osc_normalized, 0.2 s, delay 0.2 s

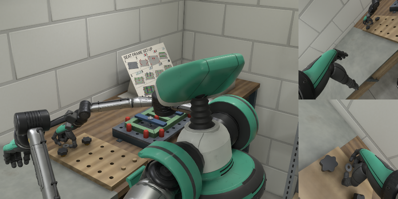R 722 -12 18, 0 -1 -100, 96 29 0, 24, tips 17 20 106, 16 74 107, 6 44 74, -10 40 66, -22 39 59. L 360 382 270, 0 0 -100, -97 24 0, 96, tips 15 12 123, 21 -106 124, 4 -106 125, -13 -107 122, -28 -104 102. Base. Camera -336 800 804, 55 -74 -40, -80 -60 1

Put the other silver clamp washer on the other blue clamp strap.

[-0.009, 0.000, 0.012, 0.001, -0.002, -0.014, 0.60, 0.002, 0.024, -0.004, 0.001, -0.036, 0.000, 0.000, 0.000, 0.000, 0.000, 0.000, 0.000, 0.000, 0.000, 0.000, 0.000, 0.000, 0.000, 0.000, 0.000, 0.000, -1.00, 0.000, 0.000, 0.000, 0.000, 0.000, 0.000, 0.000, 0.000, 0.000, 0.000, 0.000, 0.000, 0.000, 0.000, 0.000, 0.000, 0.000, 0.000]
